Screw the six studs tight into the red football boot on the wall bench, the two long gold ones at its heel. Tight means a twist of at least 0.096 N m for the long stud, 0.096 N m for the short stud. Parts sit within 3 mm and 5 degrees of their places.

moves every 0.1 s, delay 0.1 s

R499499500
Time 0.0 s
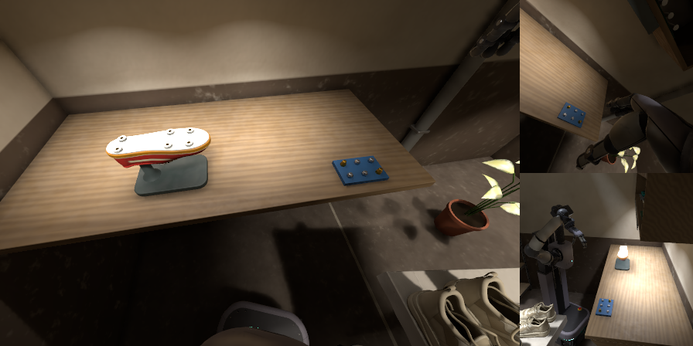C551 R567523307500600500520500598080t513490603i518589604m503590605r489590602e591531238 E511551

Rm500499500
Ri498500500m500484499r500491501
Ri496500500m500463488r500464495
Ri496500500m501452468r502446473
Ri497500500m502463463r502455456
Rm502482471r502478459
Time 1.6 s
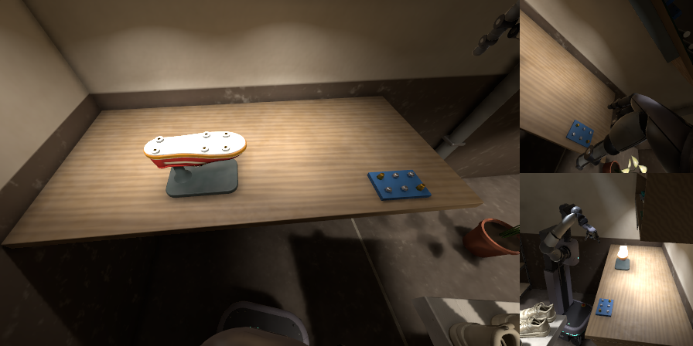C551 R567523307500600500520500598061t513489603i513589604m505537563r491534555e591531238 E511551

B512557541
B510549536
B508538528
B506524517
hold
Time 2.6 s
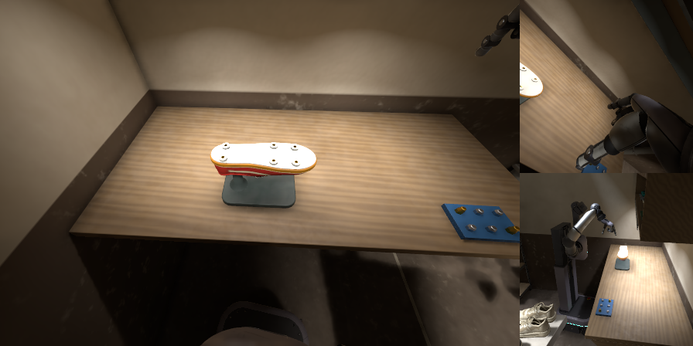C551 R567523307500600500520500598061t513489603i513589604m505537563r491534555e591531238 E511551

hold
hold
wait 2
E496499
E478497
E447493
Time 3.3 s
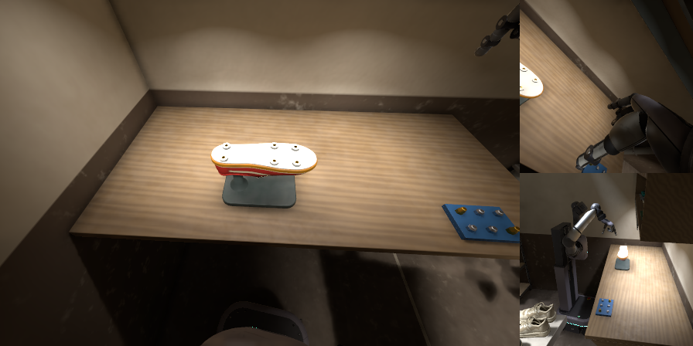C551 R567523307500600500520500598061t513489603i513589604m505537563r491534555e591531238 E511551

E412489
E383485
E369483
E372483
E393486
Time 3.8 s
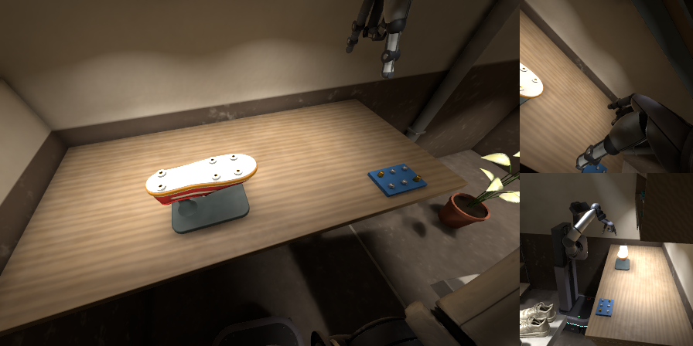C547 R522524330500600500471500596061t513489603i513589604m505537563r491534555e576532281 E482547

E427490
hold
hold
hold
hold
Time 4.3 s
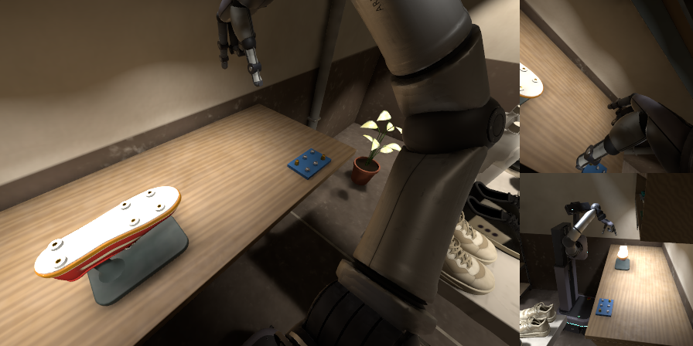C545 R490525333500600500442500582061t513489603i513589604m505537563r491534555e556533303 E464544

hold
hold
R503507504500505500500t500502500i500499500
R507515509500510500500t500510501i500491501
R513527517500517500500t500513501i500487501
R518536523500521500500t500515501i500485501
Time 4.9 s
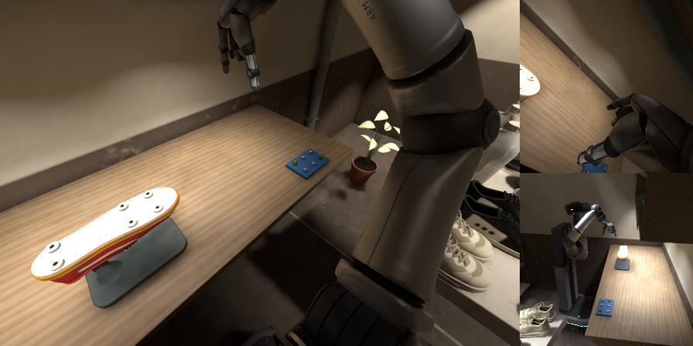C545 R491529335500600500449500586048t513497604i513581605m505537563r491534555e558535303 E464544

R522545529500524500500t500513500i500487500
R525552533500526500500t500513500i500487500
R527557536500526500500t500512500i500488500
R528559538500527500500t500504500i500496500
R529560538500526499500t501515497i501485497m500500498r500500498
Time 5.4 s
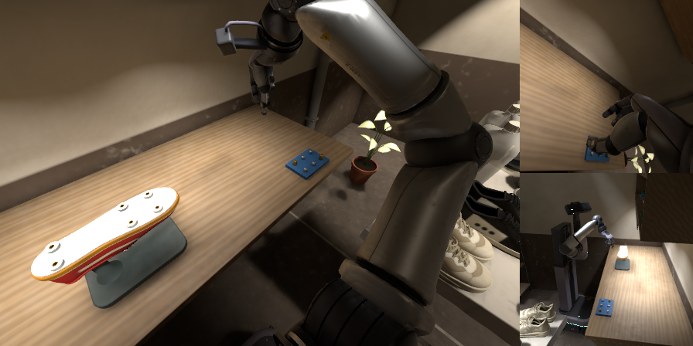C545 R501548347499600500480500598022t513515605i513562605m505537563r491534555e566546305 E464544

R529560538500527499500t500502500i500498500m500500499r501500500
R529559537501526499500t500502500i499499500m500500501r500500501
R529559537501526500500t500509498i500491498m500500499r500501500
R529559537501526500500t499499500i499502500m500500501r500500501
R529560538500527500500t500498501
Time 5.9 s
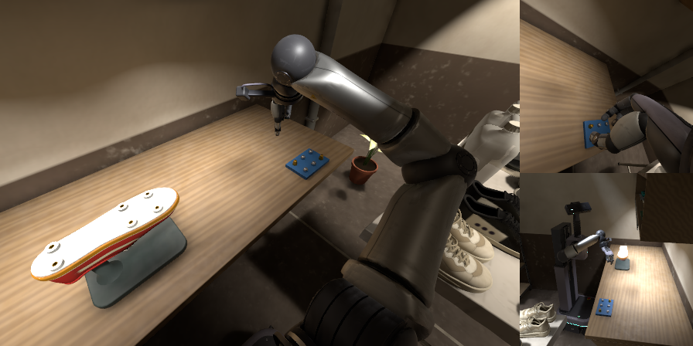C545 R512571362499600500515500599008t513524603i513553604m505537561r492534555e571557307 E464544

R529560538500527499500
R529560538500527499500t500497501i500503501
R529559538501526499500
R529559537501526500500
R528556536501526500500
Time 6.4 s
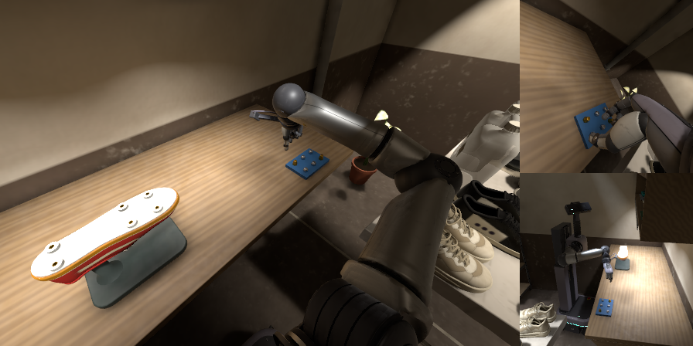C545 R524594377500600500548500588017t513519605i513560605m505537562r492534556e571563309 E464544

R526553533501526500500
R522545528501524500500
R518536522501520499500
R512523514
R506512507501507500500
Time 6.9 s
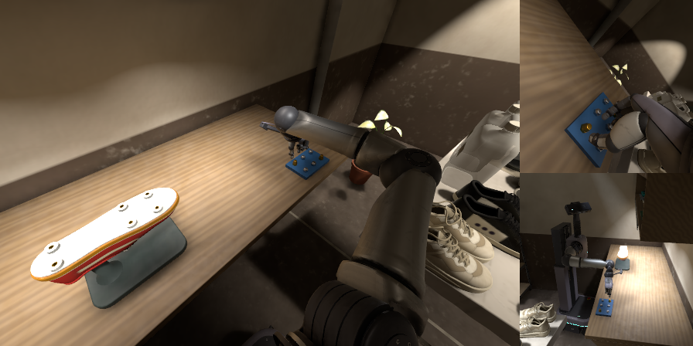C545 R533612387500600500572500569017t513519605i513560605m505537562r492534556e565563313 E464544

hold
R500500500500501500500
hold
hold
hold
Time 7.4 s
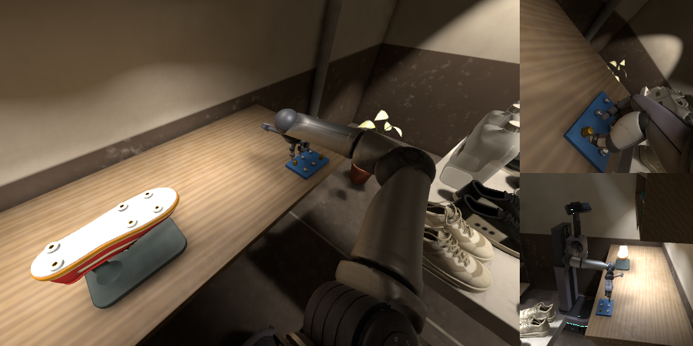C545 R533613388500600500574500568017t513519605i513560605m505537562r492534556e564563313 E464544

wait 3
R499498499
hold
hold
R499506497
R499514496
R499520496
R499521498
R499518499
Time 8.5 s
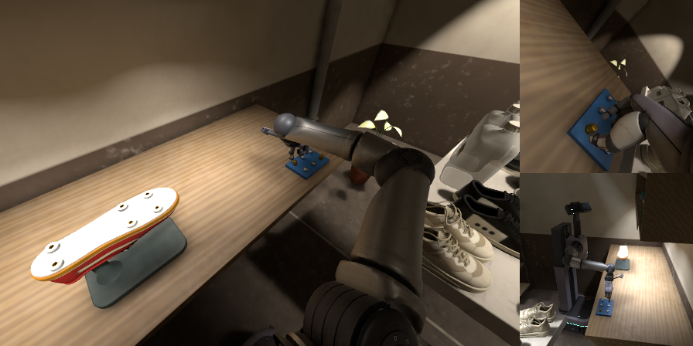C545 R533617388500600500574500568017t513519605i513560605m505537562r492534556e565564314 E464544

R500514499
R500509499
R500504499
hold
hold
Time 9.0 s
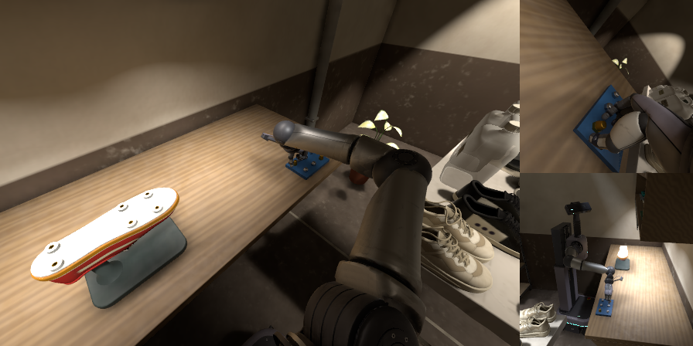C545 R533621388500600500574500568017t513519605i513560605m505537562r492534556e564565314 E464544

hold
hold
R499500499
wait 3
Rt500506500i500495500
R500500499500501500500
Rt500506500i500494500
Rt500505500i500494500
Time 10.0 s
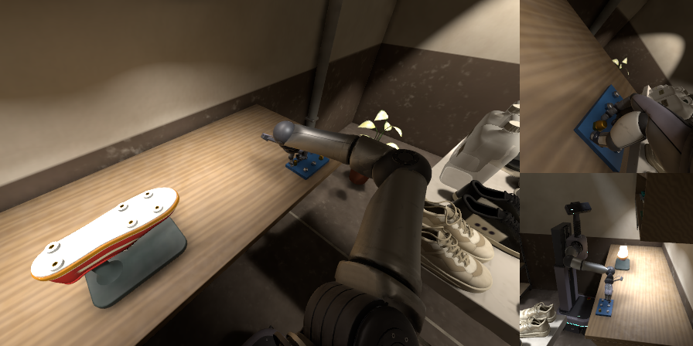C545 R533621388500600500574500567010t513523605i513556606m505537562r492534556e564565314 E464544

Rt500505500i500494500
Rt500505500i501494500
Rt500501499i501496499
Rt500505498i501493498m500500499r500500499
Rt501510497i502490497m500500497r500500498
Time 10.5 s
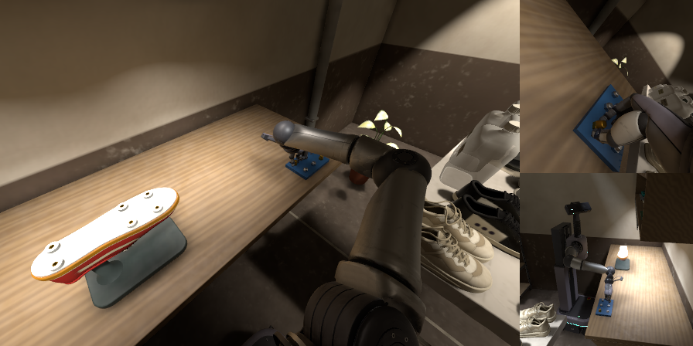C545 R533621388500600500574500567006t513526605i513552606m505537562r492534556e564565314 E464544

Rt501513496i502488496r500500497
Rm500500497
Ri501488496m500500497r500500498
R499499500r500500498
R499494500m500500497r500500498
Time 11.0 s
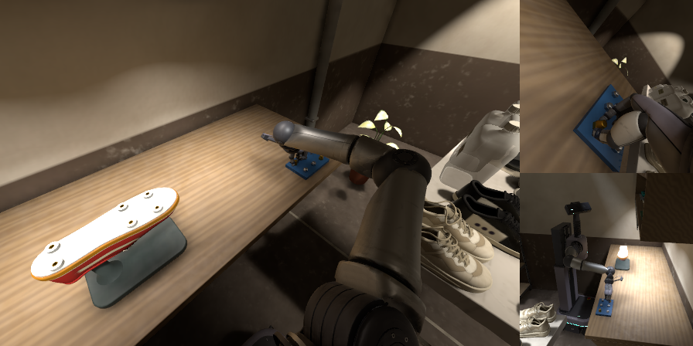C545 R533621388500600500574500567004t513527604i513552606m505537558r492534552e564565314 E464544

R499488499
R494477496500496500500m500500497r500500498
R488468490500491500500e508500495
R476461481500485500500
R465459472500481500500m500501498r500501498
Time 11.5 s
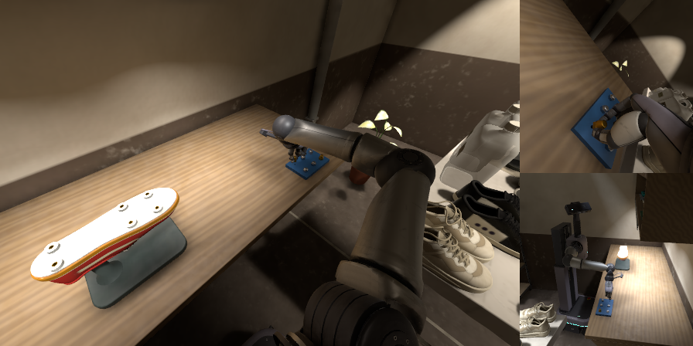C545 R530614385500600500569500572004t513527604i513552606m505537555r492534550e566564313 E464544

R455459465500478500500
R448462461500477500500
R445465459500476500500
R443467457500476500500r500501499
R443470456500476500500
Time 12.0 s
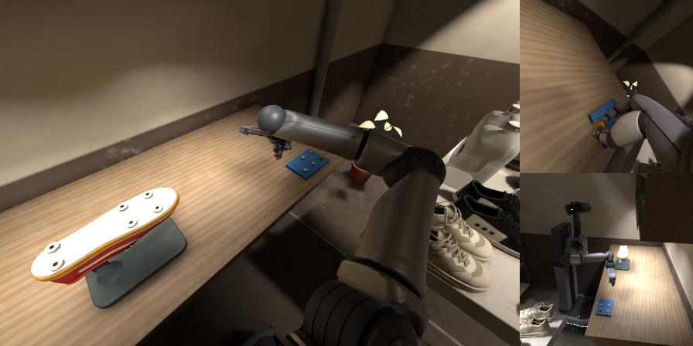C545 R511600372500600500545500589005t513527604i513552606m506538553r492535548e566560312 E464544

R442472455500476500500
R442473455500476500500
R441475455499476500500
R441476455499476500500
R440477455499476500500
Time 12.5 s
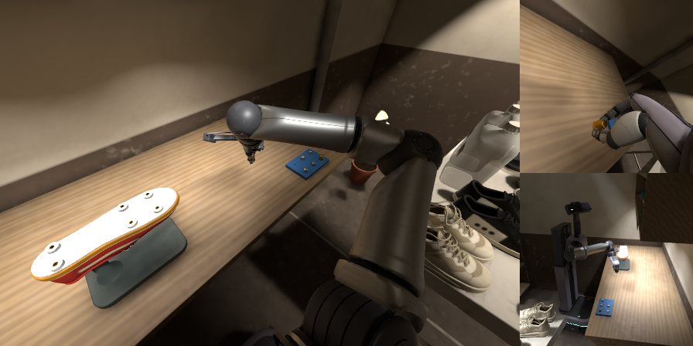C545 R489589356500600500514500599005t513527604i513552606m506538553r492536547e559551313 E464544

R440478455500476500500
R440479454500476500500e466478503
R440480454500476500500
R440481453499476500500
R439482454499476500500
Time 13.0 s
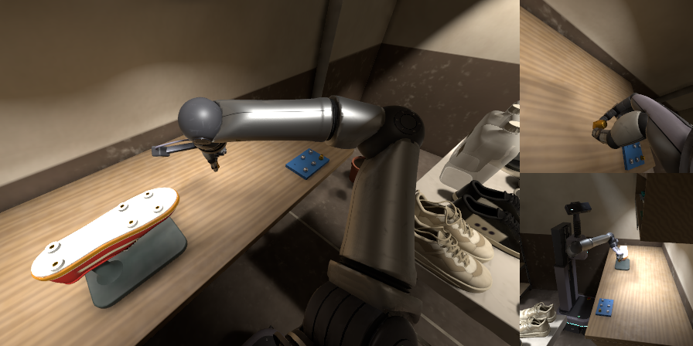C545 R466581339501600500483500599005t513527604i513552606m506538553r492536547e546542314 E464544

R439483453499476500500
R439484453500476501500
R439485453500476501500
R439487453500476501500
R439488453500476500500
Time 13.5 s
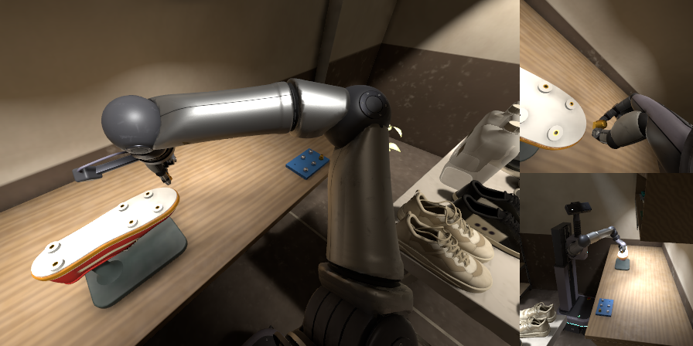C545 R442575322500600500453500588005t513527604i513552606m506538553r492536547e529535313 E464544

R438490453500476500500
R438492453500476500500
R438495453500476501500
R439498453499476501500
R441502455500476501500
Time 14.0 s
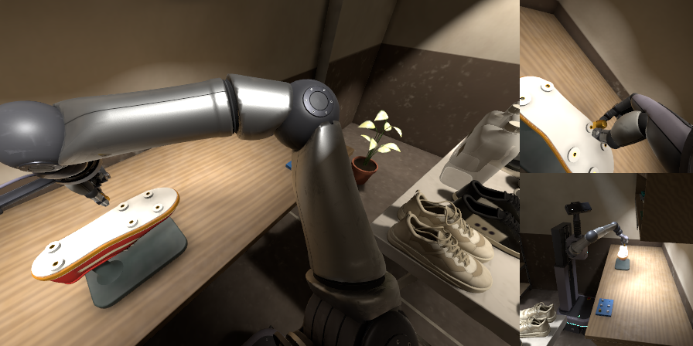C545 R419572305501600500428500569005t513527604i513552606m506538553r492536547e509533308 E464544

R446507458500477501500
R455512465500479501500
R466516473500482501500
R479513483
R489508490
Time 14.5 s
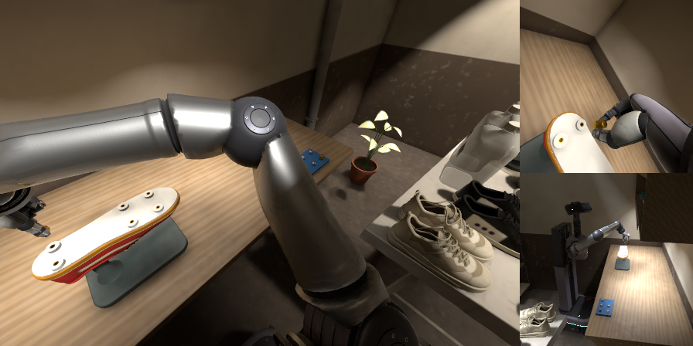C545 R402577292500600500412500547005t513527604i513552606m506538553r492536547e495537305 E464544

hold
R499501498500499500500
hold
hold
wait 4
R501500500
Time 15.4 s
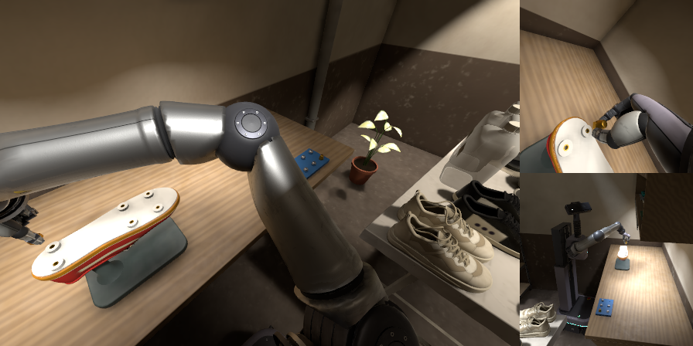C545 R401578291500600500411500545005t513527604i513552606m506538553r492536547e494537304 E464544

hold
Rt502511497r499501499
hold
R500499499
hold
hold
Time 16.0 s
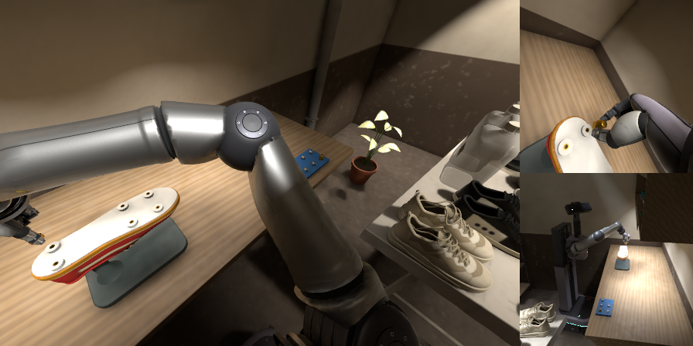C545 R401578291500600500411500545005t513527604i513552606m506538553r491537546e494537305 E464544

R501506500
R501513500
R501517501
R500516500
R500512499
R500509499
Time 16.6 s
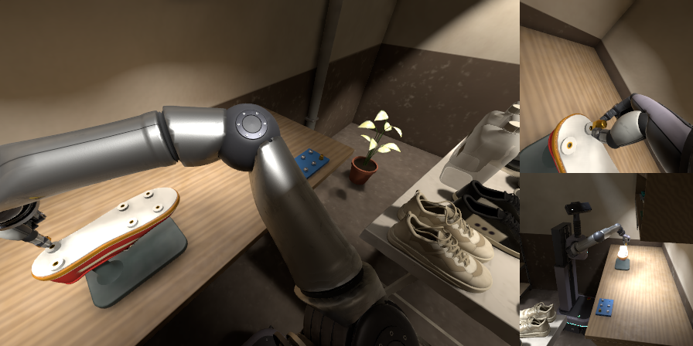C545 R401582292500600500411500545005t513527604i513552606m506538553r491537546e494539306 E464544

hold
R500504499500504500500
R500502499500522500500
R500501499500544500500
R500500499500562500500
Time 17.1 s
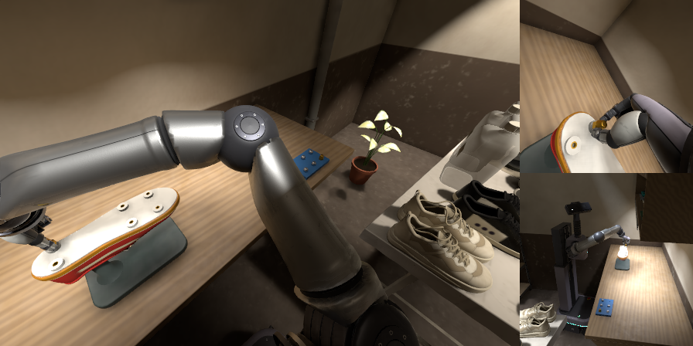C545 R401585292500600500416500554005t513527605i513551605m506538553r491537546e491537303 E464544

R500500499501567500500
R500500499501552501500
hold
R500500499501514500500
hold
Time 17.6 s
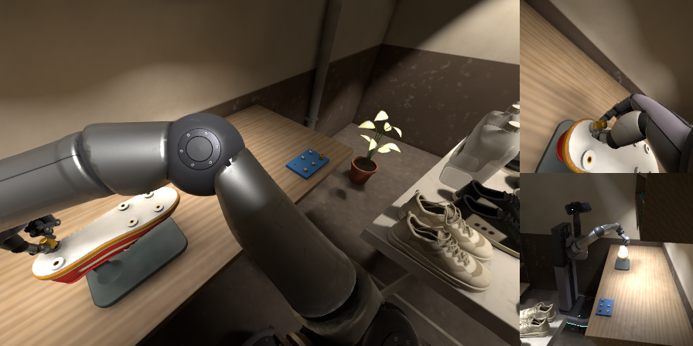C545 R401585292500600500468500595005t512527605i513551605m506538553r491537546e482535291 E464544

hold
hold
R499499500t501509497i501491497
R498498500t500503499i500497499
Rt500499500i500501500
Rt501498500i500502500
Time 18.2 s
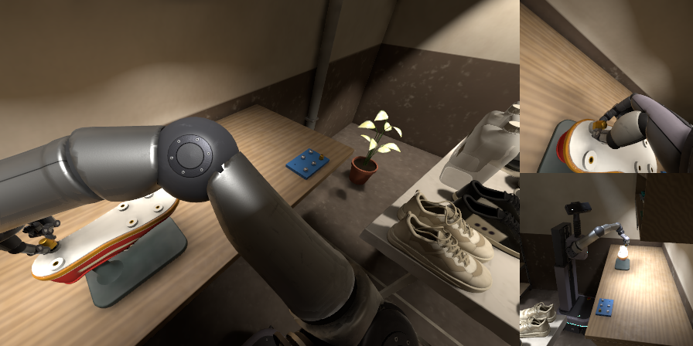C545 R401584292500600500470500596006t512526605i513552605m506538553r491537546e481535290 E464544

R498499499t501497500i500504500
R495499498t501497500i500504500
R485500494500499500500
R478500489500497500500m500499502r500499502
R493500486500496501500m500500505r500499504
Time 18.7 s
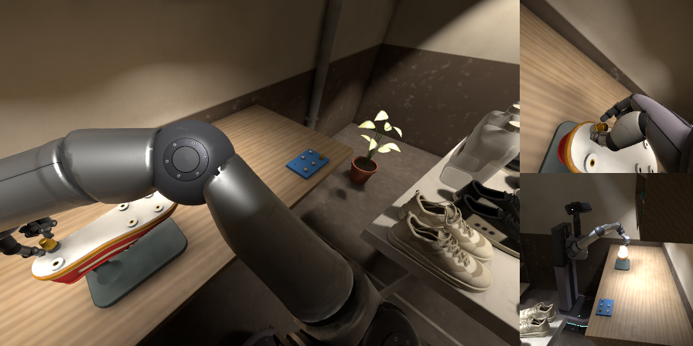C545 R398584291500600500470500595012t513522605i513556605m506538553r491537546e478537288 E464544

R517500487500496501500m500500505
R535499503500496501500m500500503r500499504
R536498521500496500500m500498504r500499504
R512499528500496499500m500499504r501499504
R486499521500496500500t500501500i499494499r501499503
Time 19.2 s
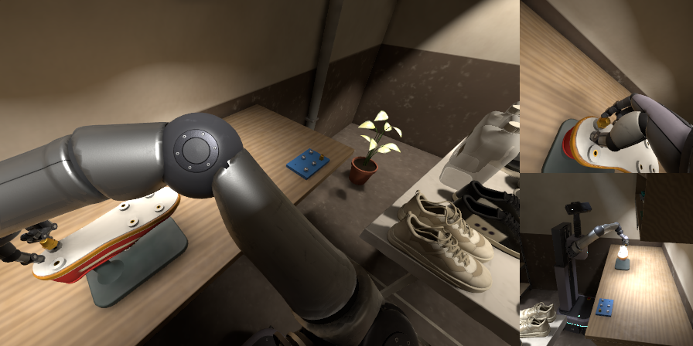C545 R404584291500600500465500594013t513522605i513559606m506536559r491535552e486533294 E464544

R466500498500496500500i500498500
R465501477500496500500r500500501
R489501471500495500500m500500501r500500501
R516502479500496500500t508506500
R534500502500496500500t502502500
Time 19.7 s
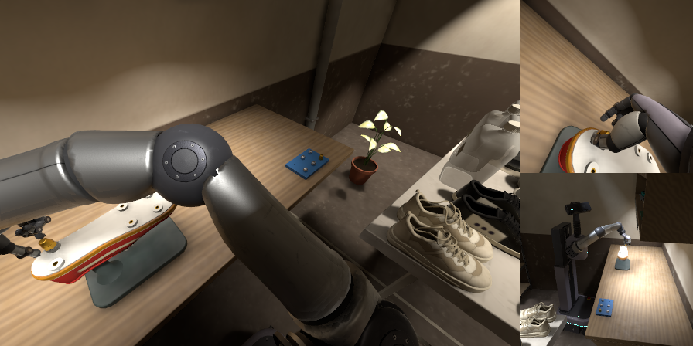C545 R397585289500600500459500591012t512521605i513556606m506536562r492534555e481536290 E464544

R535498522500496500500
R509499528500496500500
R484499519500495500500i499495499
R467500495500496500500
R468500474500495499500
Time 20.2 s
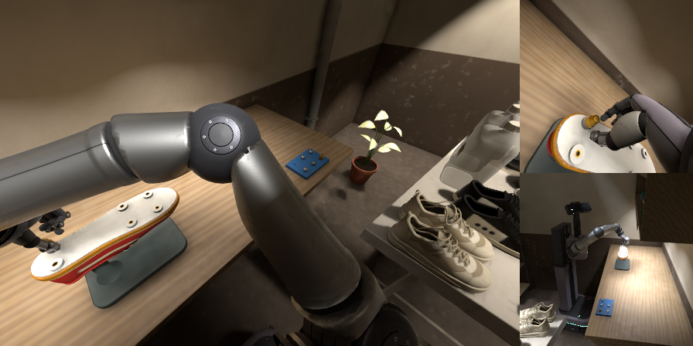C545 R401584295500600500454500589012t511521605i513556606m506536562r492534555e484536294 E464544

R492500470500495500500
R517501480500496500500t507506499
R533500505500496501500
R532499525500496501500t500501500
R507499529500496500500t499499500
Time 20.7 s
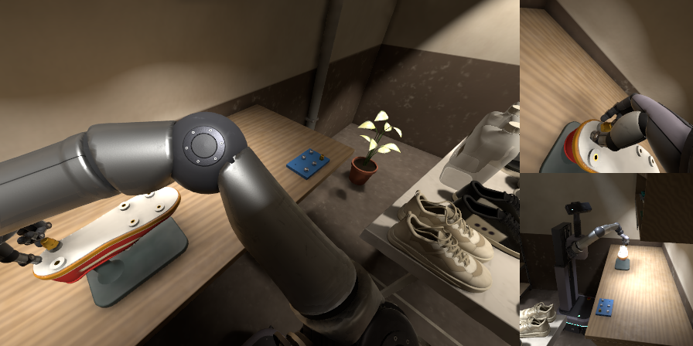C545 R402584289499600500449500586013t513523604i513561606m506536562r492534555e488534296 E464544

R482499517500496500500
R467500492500496499500
R470501471501496499500
R495501469500495500500t506503500
R520502482500495500500t508506500
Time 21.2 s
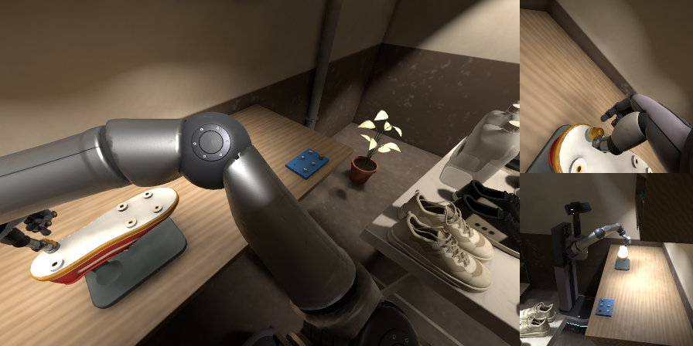C545 R396584291500600500444500583015t509519604i513556606m506536562r492534555e482537293 E464544

R533499509500496501500t502502500
R530498529500496501500
R504499529500496500500
R480500515500496500500
R468500488500496499500
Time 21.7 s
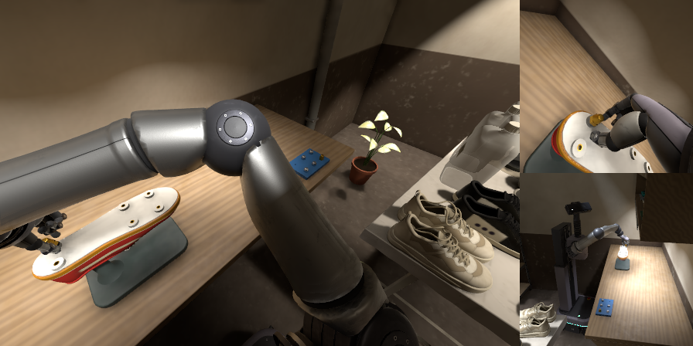C545 R403584294499600500439500579012t513522604i513557606m506536562r492534555e489535299 E464544

R472501468500496499500
R498500468500495500500
R521502484500496500500t508506500
R532500512500496501500t502502500
R527498531500496501500
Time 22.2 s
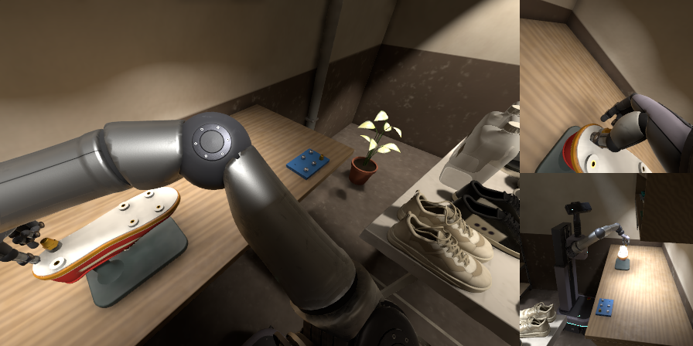C545 R401585288500600500435500576012t513522605i513556606m506536562r492534555e489535298 E464544

R501499529500496500500t499500500
R479500513500496499500i500495499
R469500486500496499500
R475501466501495499500
R501500469500495501500t505503500
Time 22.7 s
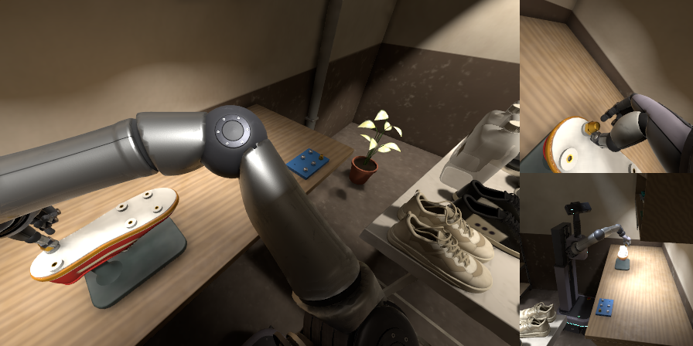C545 R398584293501600500431501572016t505518604i513556605m506536562r492534555e486537298 E464544

R522501486500496501500t508506500i500501500
R531499514500496501500t503502500
R524499533500496500500t501501500
R499500529500496499500t499500500
R477500511500496500500i499494499
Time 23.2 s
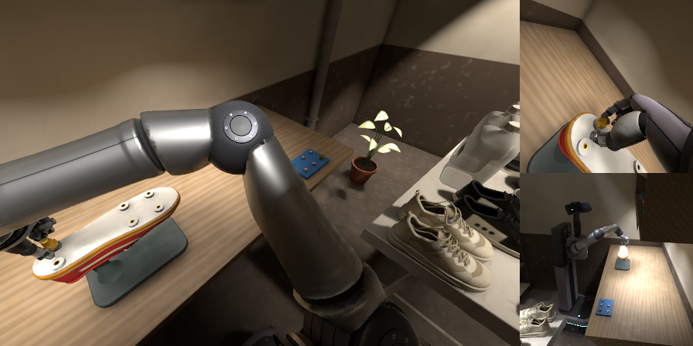C545 R404585293500600500427500568013t513522605i513559606m506536562r492534555e494536304 E464544

R470500483500496500500i500498500
R477500465501495500500
R496500476500495500500t505503500
R510501498500496500500t508507500
R516500513t503503500
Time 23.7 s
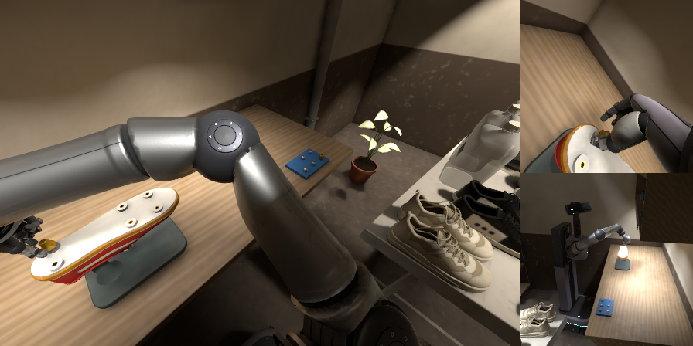C545 R397585289500600500422500563013t511521605i513556606m506536562r492534555e488538301 E464544

Rt501501500
R506499505500499500500
hold
hold
hold
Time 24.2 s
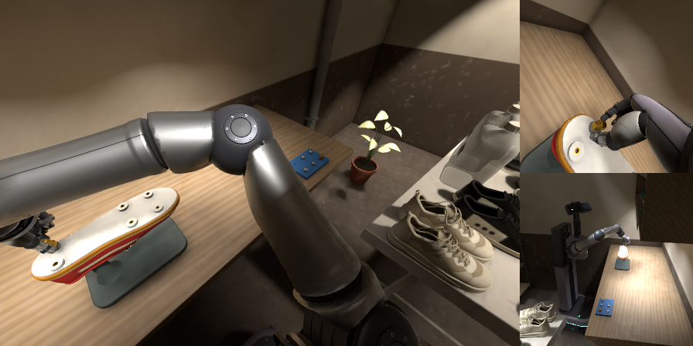C545 R401585292500600500421500562011t513523605i513556606m506536562r492534555e491537303 E464544

R491499487500499500500
R486499477500498500500
R499500481500496500500
R519500497500496500500
R526499521500495501500
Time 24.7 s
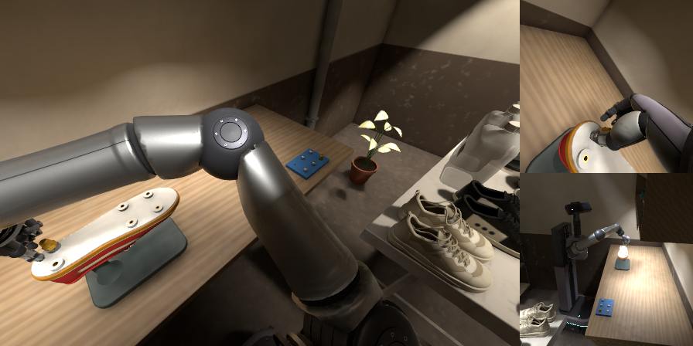C545 R399585287501600500420500560011t513523605i513556606m506536562r492534555e490537302 E464544

R518499536500495501500
R494500529501496500500
R476500509500496499500i499494499
R473500479500496499500
R483500461500496499500i500499500
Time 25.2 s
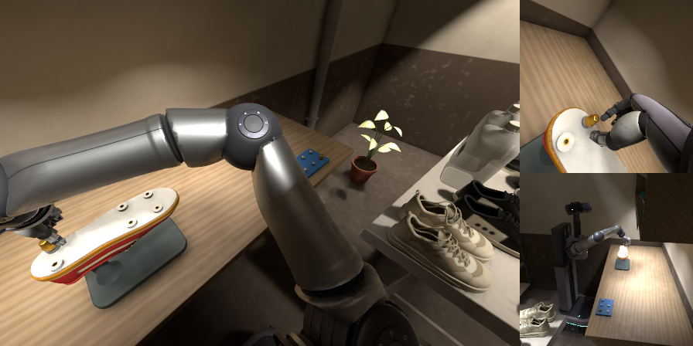C545 R400584295500600500416500555012t512522605i513556606m506536562r492534555e491539304 E464544

R507500469500496501500
R525501491500496501500t507506499i500501500
R527500521500496501500
R516499538500495500500t500501500
R492500528500496499500
